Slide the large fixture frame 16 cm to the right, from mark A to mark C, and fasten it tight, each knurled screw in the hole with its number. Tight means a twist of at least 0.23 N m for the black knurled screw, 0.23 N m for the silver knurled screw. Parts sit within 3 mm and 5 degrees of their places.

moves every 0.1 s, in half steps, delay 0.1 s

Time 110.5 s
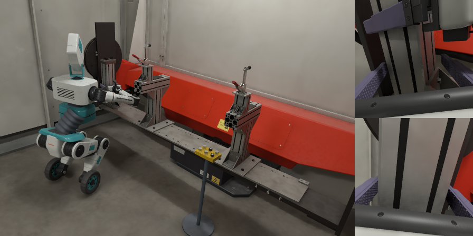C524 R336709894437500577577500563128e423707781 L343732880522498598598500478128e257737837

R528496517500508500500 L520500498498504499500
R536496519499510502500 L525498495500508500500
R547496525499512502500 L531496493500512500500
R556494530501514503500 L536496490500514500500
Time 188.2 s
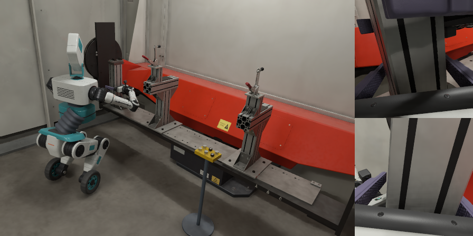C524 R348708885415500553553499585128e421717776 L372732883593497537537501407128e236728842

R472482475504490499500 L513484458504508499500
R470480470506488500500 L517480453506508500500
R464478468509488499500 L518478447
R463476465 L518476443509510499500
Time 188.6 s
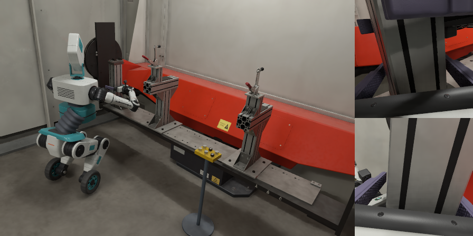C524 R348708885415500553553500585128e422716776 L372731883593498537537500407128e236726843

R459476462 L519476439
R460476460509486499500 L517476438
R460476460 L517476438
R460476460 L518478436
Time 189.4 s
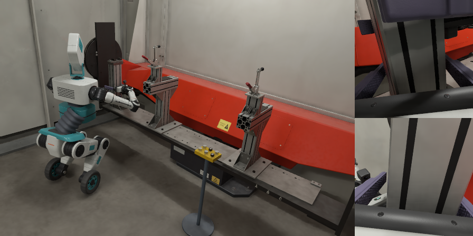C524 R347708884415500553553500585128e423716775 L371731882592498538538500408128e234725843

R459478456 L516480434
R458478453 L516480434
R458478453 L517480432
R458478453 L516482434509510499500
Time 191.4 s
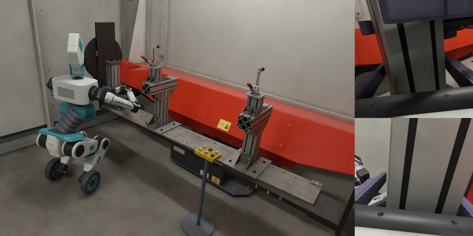C524 R343708878414500551551500586128e424717772 L367730876592498540540501408128e230725842

R461482450 L519484433
R461482450509486499500 L518484434
R461482450 L518484434
R461482450509486499500 L518484434
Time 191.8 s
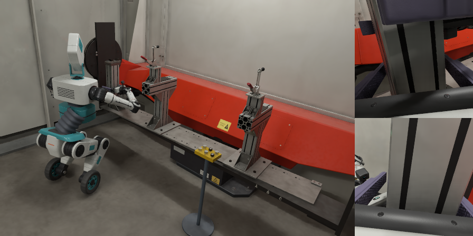C524 R342708876414500551551500586128e424717771 L366730875591498541541500409128e229725842

R460482448 L519484433
R460482448 L519484433
L520484435
hold
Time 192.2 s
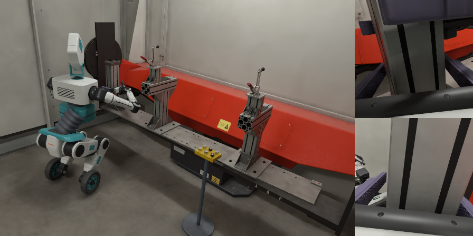C524 R341708876414500550550500586128e425717771 L365730874591498541541501409128e229725842

L523484438507514498500
hold
hold
R482492478504494499500 L511492470504508501500
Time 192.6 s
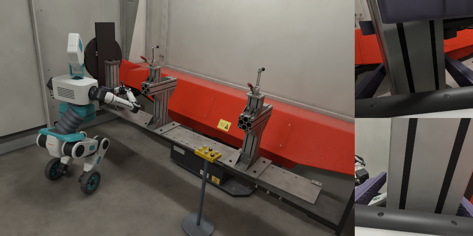C524 R341708875413500550550500587128e425718770 L365730873591497542542501409128e229725841

R497500497500500500500 L501498498499500502500
R505502506500506500500 L492500506497486503500
R510502509501512498500 L483504507498470508500
R512502516501516498500 L478506504495456511500
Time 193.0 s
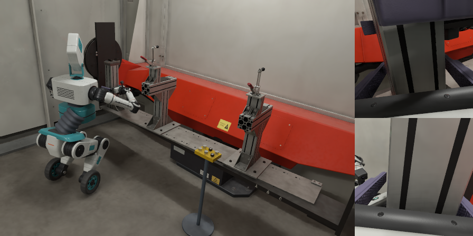C524 R341708875414500552552501586128e425718770 L364730873588499547547499412128e229725841

R511500518502518501500 L477506499493448510500
R516500517500520500500 L477508493496442507500
R518502516500522500500 L476506488499438502500
R521500515500522500500 L479504485503440497500e617556453
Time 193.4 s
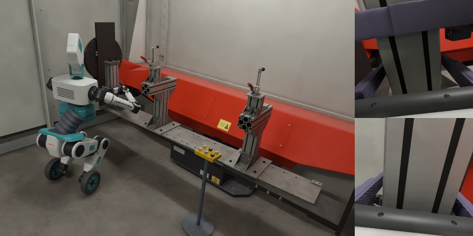C524 R344708879422500563563500578128e426717768 L359732873565507576576500435128e243732840

R519500512500520500500 L484500483508444496500
R515498511500516500500 L491498482510450495500
R512502508500512500500 L497500484509460497500
R507502504500508500500 L499498489507478498500
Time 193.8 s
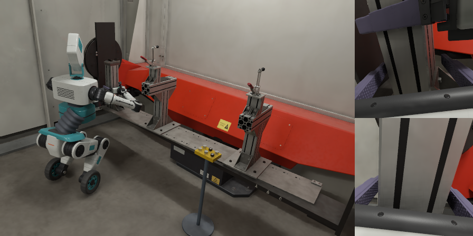C524 R348708882433500574574500567128e430713766 L356732870528501596596500472128e267742829

hold
hold
R500500500
hold
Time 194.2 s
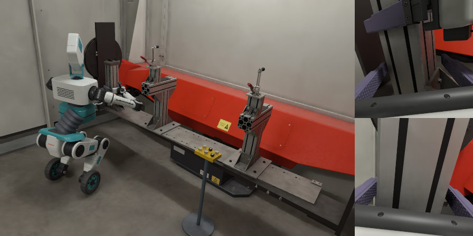C524 R348709882435500576576500565128e430711766 L356732868518498598598500482128e273743826

hold
R513498506500502500500 L511498499500504500500
R523496513499504502500 L520496496500506500500
R532494518501508503500 L525496495500508500500
R541492523501512503500 L530494492502512501500
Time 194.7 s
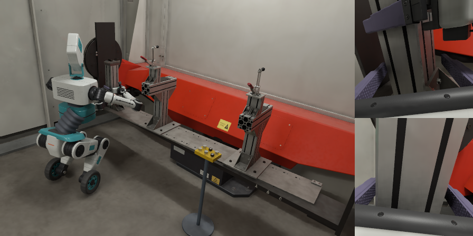C524 R349709882435500576576500565128e430712766 L356732868519498598598500481128e273743826

R549490526501514504500 L536492492502514501500
R556490530501514504500 L540492492502514501500
R559488531 L543490490
R563488532501516504500 L545490491502516501500
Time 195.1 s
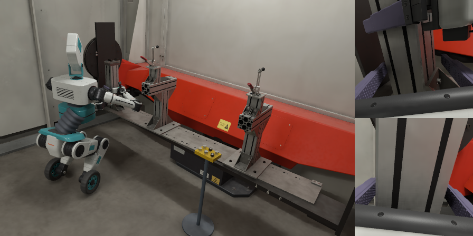C524 R349709882435500576576500565128e430712766 L356732868519498598598500481128e273743826

R565488533 L547490491
R565488535 L549490492501518503500
R567488535 L549490492
R568490536 L550490493
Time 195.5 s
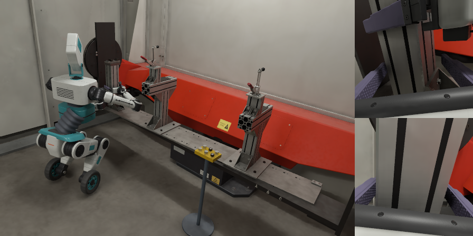C524 R349709883435500576576500565128e430712766 L357732869519498598598500481128e274742826

R568490538 L550490493
R570490538501516504500 L552490493
R569490540 L552490495504520501500
R569490540 L552490493
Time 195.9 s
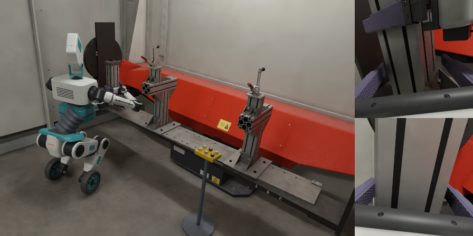C524 R350709884435500576576500565128e429713766 L358732871518499598598500482128e275742826

R572490539503518505500 L552490493
R572490539 L554490494
R572490539501518504500 L554490494
R573490541 L554490494502520501500
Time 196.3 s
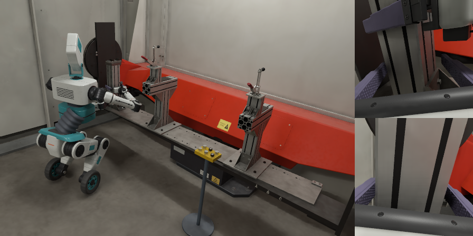C524 R352709885436500576576500564128e429714767 L359732872519498598598500481128e275742827

R571490541 L555490492
R573490541 L555490492
R575490542 L557490492
R575490542501520504500 L557490492502522501500
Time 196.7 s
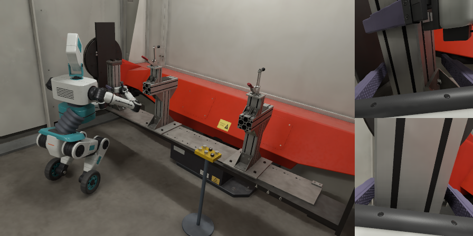C524 R353709887435500576576500565128e428715767 L360732873519498598598500481128e276741827

R575490540 L555490492
R575490542 L557490492
R575490542 L557490492
R575490540501520504500 L557490492
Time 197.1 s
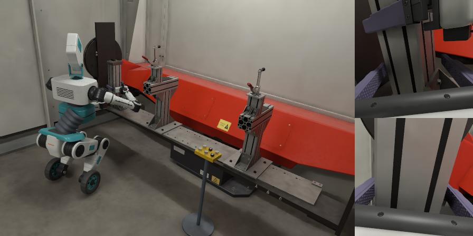C524 R354709888436500577577500564128e428715768 L362732875520498598598500480128e276741827

R575490540 L557490491
R575490540 L555490490
R575490540 L555490490502522501500
R575490540501520504500 L555490490
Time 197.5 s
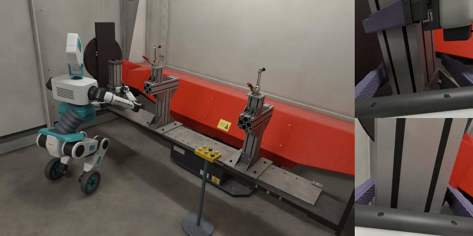C524 R356709890436500577577500564128e427715768 L363732876521498598598500479128e277740828

R577490541 L557490491
R575490540 L557490491
R575490540 L557490491
R575490540 L556490488
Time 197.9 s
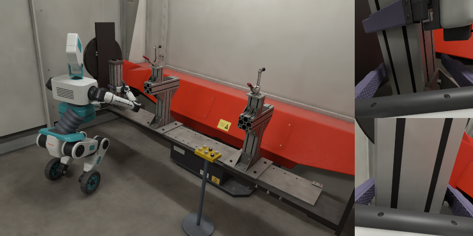C524 R357709891437501577577500563128e427715769 L364732877522498598598500478128e277740828

R575490540503520505500 L556490488502520501500
R575492540 L556490488
R577492541 L558490489
R577492541501520504500 L559490487502520501500
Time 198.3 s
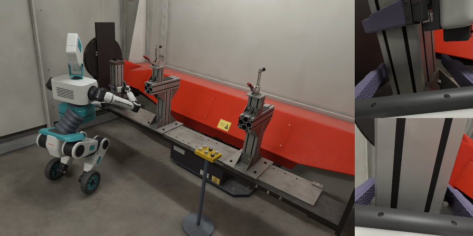C524 R358709892437500578578500563128e426716769 L366732879522498598598500478128e278739829

R577492541 L559490487
R577492541 L557490486
R577492541 L559490487502520501500
R578492539 L559490487
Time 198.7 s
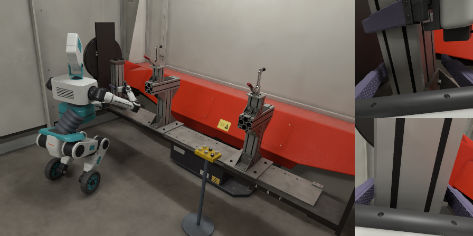C524 R360709894437500578578500563128e426716770 L367732880522498597597500478128e279739829

R580492539501522504500 L559490487502522501500
R580492539 L557490484
R578492539 L557490484
R578492539 L557490486
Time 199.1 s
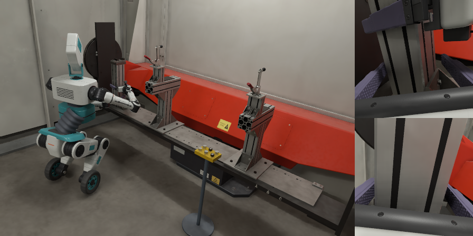C524 R361709895438500578578501562128e425716770 L368732881524498597597500476128e279738829

R578492539 L557490484
R576492538 L557490484
R577492536 L555490484
R577492536501522504500 L556490482502520501500
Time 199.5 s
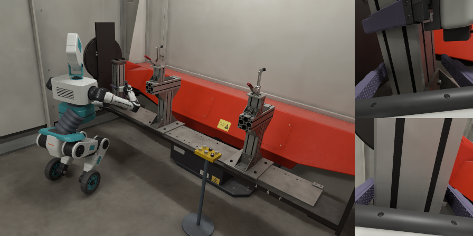C524 R362709896438500578578500562128e425717771 L369732882524498597597500476128e280738829

R575492536 L556490482
R575492536 L556490482
R575492536 L554490481
R575492536 L554490481
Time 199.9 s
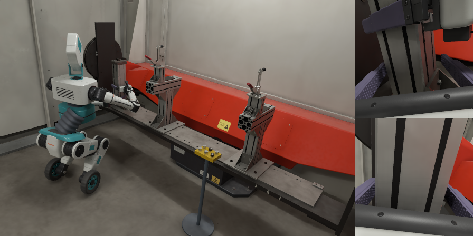C524 R364709897439500579579500561128e425717771 L371732883524498597597500476128e280737830

R575492536 L555488479
R573492533 L553490479
R573492533 L553488479502518501500
R573492533 L553488479
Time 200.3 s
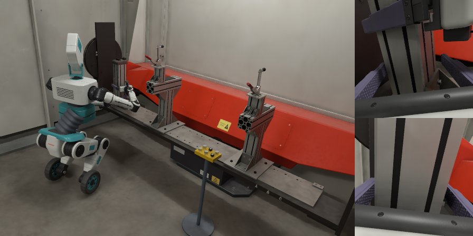C524 R365709898439500579579500561128e424717772 L372732884525498597597500475128e281737830

R573492533 L553488479
R573492533501520504500 L553488479
R574492531 L553488479
R574492531 L553488477
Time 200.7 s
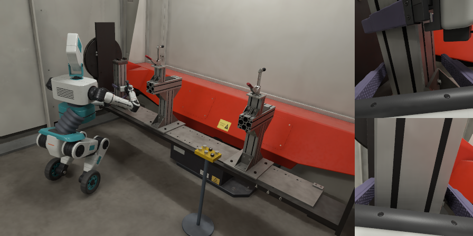C524 R366709899439500579579501561128e424717772 L372732885526498597597500474128e281736830

R572492531 L551488476504518501500
R572492531 L551488476
hold
L550488474502516501500
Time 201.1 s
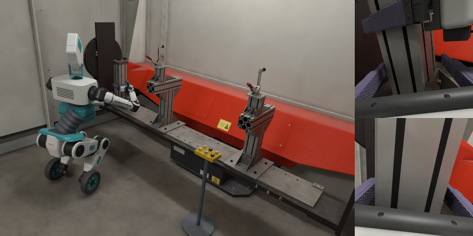C524 R366709900440500580580500560128e424717773 L373732886527498596596500473128e281736830

L548488473
hold
R561494525 L544490474502514501500
R533498514499508502500 L524494484502508501500
R505502504500500500500e503492505 L505498497500504500500
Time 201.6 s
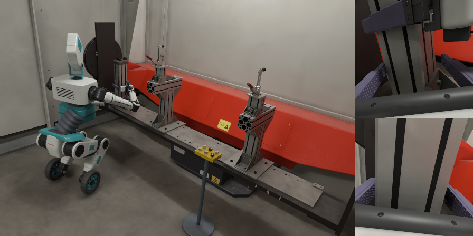C524 R367709900440500580580501560128e424717773 L374732886527498596596500473128e281736830

R496502499500494500500 L503498505500516500500e466494523
R491502495500488500500 L505500512500532500500
R483502493500484500500 L509500518500546500500
R480500492500482500500 L513500519502554501500
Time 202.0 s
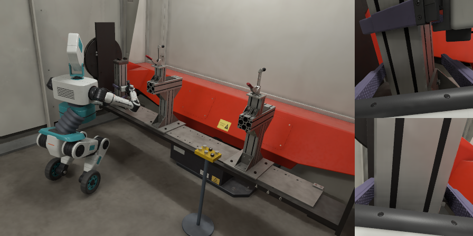C524 R366709899436500577577500564128e423716774 L374731887538498593593500462128e274735835

R479498487500480500500 L519498514502560501500
R482498484500480500500 L522500509500564500500
R484500485500480500500 L524498505501562498500
R486500483500480500500 L522500503500558500500
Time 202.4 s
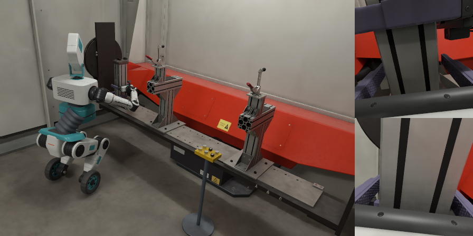C524 R361709897425500566566500575128e421716778 L378731891573498568568500427128e253728845

R492500485500484500500 L524500497499550502500
R493498487500488500500 L519500491500538500500
R496498492500492500500 L510506495500522500500
L500506500
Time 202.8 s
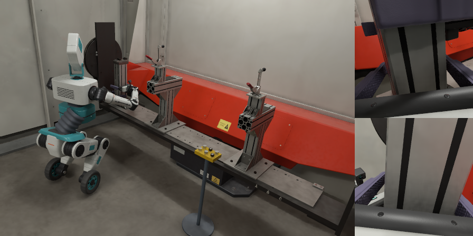C524 R359709893417500556556500583128e419715780 L382731890593497536536500407128e248728844

hold
hold
hold
R494496494 L504496489502500501500
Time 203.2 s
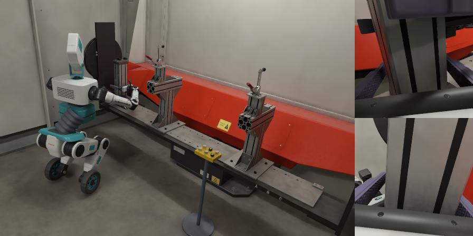C524 R359709893417500555555500583128e419715781 L382732890594498533533500406128e248730842

R486490485503498499500 L509492478502502501500
R483488482504494499500 L512488468504504501500
R476482476506492500500 L515484459506506500500
R471480472506490500500 L517480453
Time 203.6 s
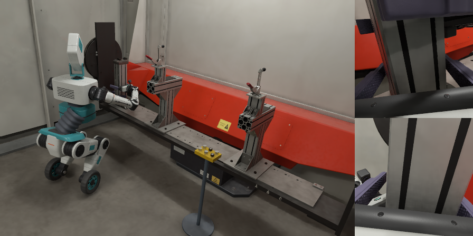C524 R358708893417500555555500583128e419715780 L383732890594498535535501406128e247727845

R467476471509488499500 L519478445507510498500
R466476468 L520476443
R463474465 L521476439
R461474463 L520476437
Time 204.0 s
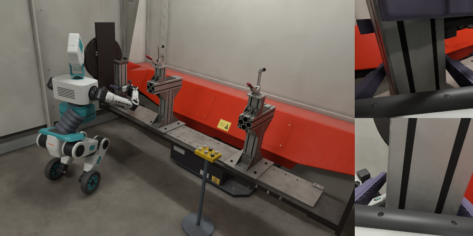C524 R358708893417500555555500583128e419715780 L383731890594498535535500406128e247726845

R461474463 L518476436
R461476463 L520476437
R461476463 L520478435
R462476461 L520478435
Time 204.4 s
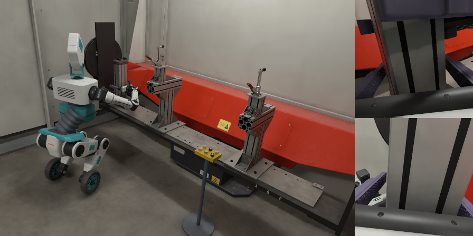C524 R357708892417500555555500583128e420716779 L382731889593498536536500407128e246725846

L520478435
R462476461509486499500 L520478435
R462478461 L520480435
R462478461 L520480435
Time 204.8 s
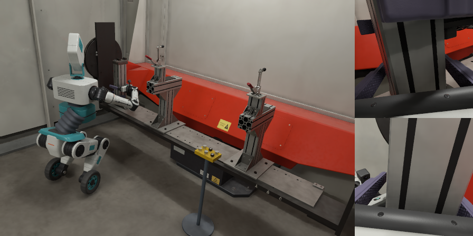C524 R357708891416500555555500584128e420716779 L381731888593498536536500407128e245725846

R462478461 L520480435
R462478461 L522480436508512500500
R464478462 L522480436
R464478462 L522480436
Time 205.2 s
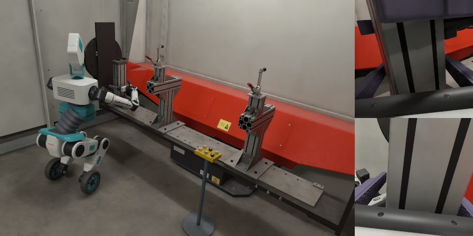C524 R356708890416500555555500584128e420716778 L380731887593498537537500407128e244724846

R464478462 L522480436
R462480461 L520480435
R462480461 L522482436
R462480459 L521482433
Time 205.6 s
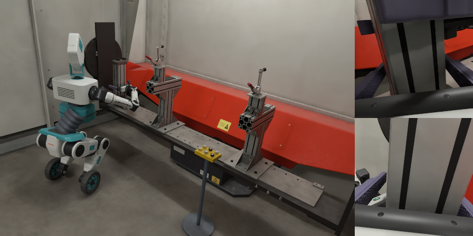C524 R356708889416500555555500584128e421716778 L380731887593498537537500407128e244723847

R462480459509486499500 L521482433
R462480459 L521482433
R462480459 L521482433
R461480458 L521482433
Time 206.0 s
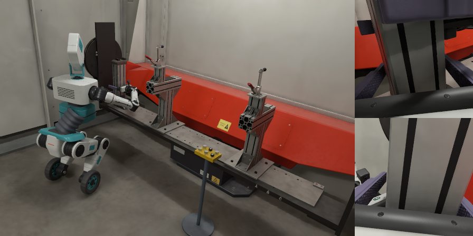C524 R355708889416499554554500584128e421716777 L379731886593498537537500407128e243723847

R462480459 L521482433
R462480459 L523482434509512499500
R462480459 L523482434
R462480459 L523482434
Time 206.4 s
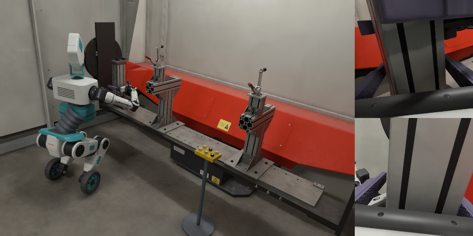C524 R355708888416500554554500584128e421717777 L379730885593498538538500407128e242723847

R462480459 L521482433508514500500
R461480457 L521482431
R461480457 L521482431
R461480457 L521484431
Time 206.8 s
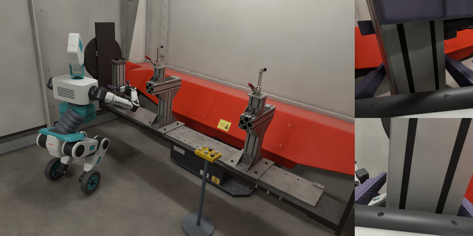C524 R354708887416499554554500584128e422717776 L378730884593498538538500407128e242723847

R461482457509486499500 L521484431
R461482457 L521484431
R461482457
R461482457 L521484431
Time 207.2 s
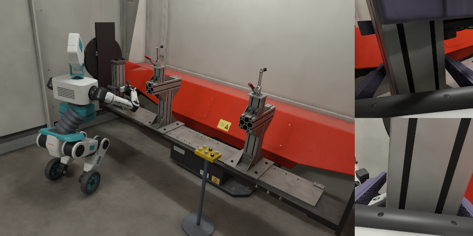C524 R354708886416499554554500584128e422717776 L378730884592498538538501407128e241723847

R462482455 L521484431
R460482454 L519484431508514500500
R460482454 L521484431
R462482455 L521484431
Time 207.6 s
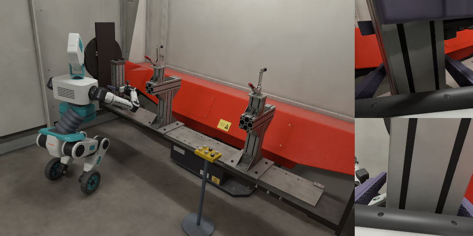C524 R353708885415499553553500585128e422717775 L377730883592498538538501408128e240723847

R462482455 L521484431
R462482455 L521484431508514500500
R460482452 L520484429
R460482452 L520484429506514500500
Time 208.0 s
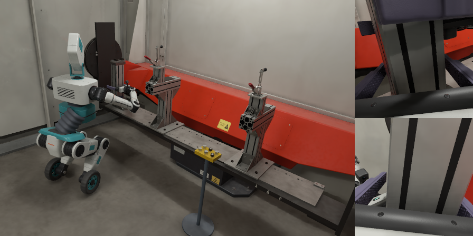C524 R352708884415499553553500585128e422718774 L376730882592497539539501408128e240722847

R460482452507486498500 L520484429
R460484452 L520486429
R460484452 L520486429508514500500
R459484450 L521486427
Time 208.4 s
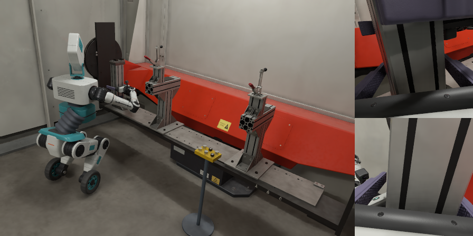C524 R352708883415499553553500585128e423718774 L375730881592497539539501408128e239722847

R459484450 L521486427
R461484450509486499500 L520486429
R461484450 L520486429
R460484452 L520486429
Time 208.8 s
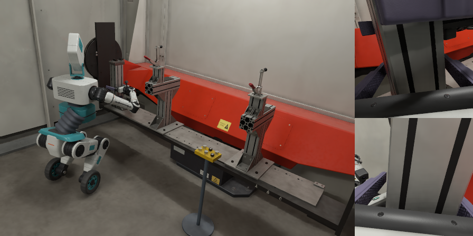C524 R351708882415499552552500585128e423718773 L374730879592497540540501408128e238722846

R459484450 L520486429506514500500
R461484450 L521486427
R461484450 L521486427
R461484450 L522486429
